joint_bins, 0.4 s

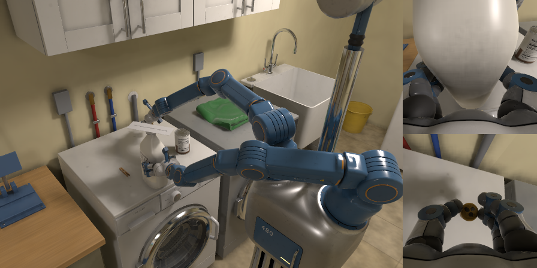R joints -68 -63 -122 69 55 -38 -17, 63 -889 108, -10 -74 -67, -97 -6 21, 23, tips 0 -23 116, 15 21 117, -16 24 117. L joints -52 102 13 52 111 27 -63, 258 -550 116, -10 -95 -31, -99 10 1, 81, tips 0 52 116, 16 -52 118, -15 -51 117. Torso joints 290. Camera 847 340 932, -58 -62 -54, -74 68 2

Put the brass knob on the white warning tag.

131 133 130 137 126 125 132 16 128 128 128 128 127 127 128 127 127 128 128 128 129 129 128 127 146 128 128 128 127 128 128 128 128 128 128
